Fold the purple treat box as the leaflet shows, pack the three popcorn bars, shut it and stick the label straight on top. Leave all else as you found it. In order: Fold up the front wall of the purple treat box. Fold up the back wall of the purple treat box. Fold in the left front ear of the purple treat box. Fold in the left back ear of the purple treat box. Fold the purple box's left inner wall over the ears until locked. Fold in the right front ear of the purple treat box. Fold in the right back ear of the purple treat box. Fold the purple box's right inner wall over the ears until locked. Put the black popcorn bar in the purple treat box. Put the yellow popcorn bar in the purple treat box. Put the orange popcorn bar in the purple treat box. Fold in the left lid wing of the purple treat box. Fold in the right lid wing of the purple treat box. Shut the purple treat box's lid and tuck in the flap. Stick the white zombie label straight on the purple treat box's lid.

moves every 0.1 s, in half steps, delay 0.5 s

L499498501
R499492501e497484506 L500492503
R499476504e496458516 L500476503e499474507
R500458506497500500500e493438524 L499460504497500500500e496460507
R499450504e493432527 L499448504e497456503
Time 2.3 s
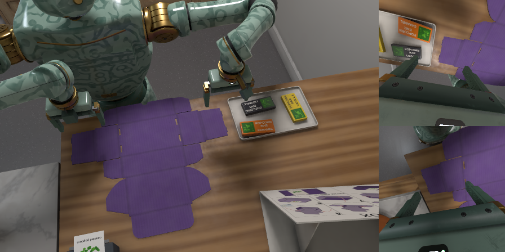C559 R418691364500600501598500518110e349642345 L527688383500600500402500481110e554652447

R499450501e493436527 L500450503e496454501
R500458500e494446523 L500460500e496456501
R500468500e496458518 L499468499e497464500
R499472499e497460517 L499470499e497466500
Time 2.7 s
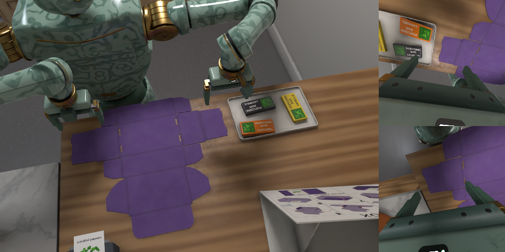C559 R418688364500600500598500518110e348638347 L527684383500600500402500481110e554649447

R500476497501500499500e496462516 L500476500500500500500e497466500
Re499474510 L500490500e497474500
R500500500 Le499488499
L501502499500500500500
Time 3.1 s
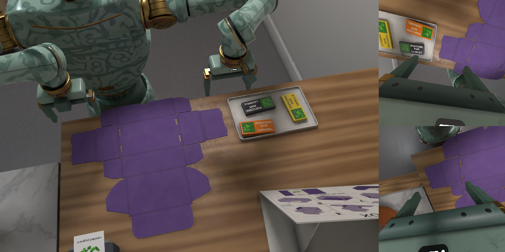C559 R418678364500600500598500518110e347624352 L527674383500600499402500481110e553639448

hold
L499496501500500500500
B499500501
B491502511
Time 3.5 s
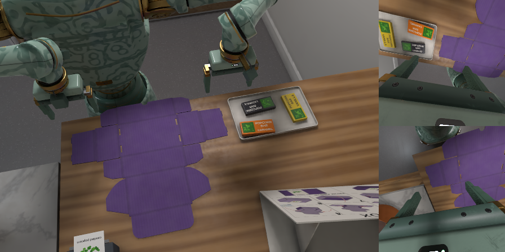C559 R418674364501600500598499518110e346616355 L527670383500600499402500481110e552633448

B477504528
B462506545
R501492510499500501500 B453507556
B452508557
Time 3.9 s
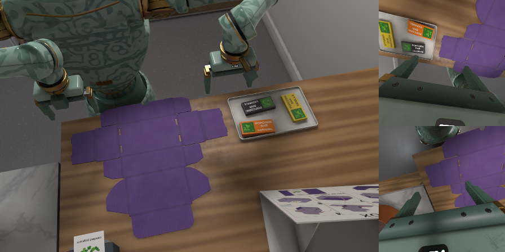C559 R418675364501600500598499518110e346617355 L527671383500600500402500481110e552633448

B458507550
B470505536
R497502497 B485502518
hold
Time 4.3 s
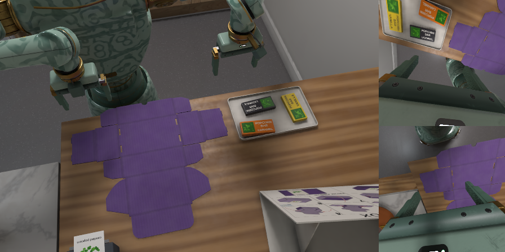C559 R428675377501600501596499528110e355617360 L534671406500600500404500471110e553632468

hold
hold
hold
hold
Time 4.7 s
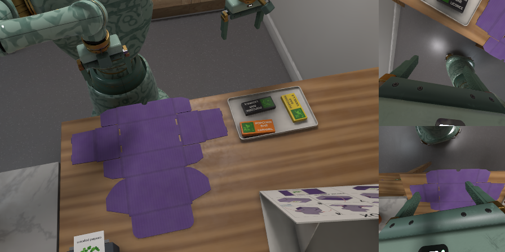C559 R439674397500600500592500540110e371616371 L540670441500600499409499459110e550633508

hold
R518520476500540500492 L500500500500500500462
R538540453500580500485
R547550442500594500500
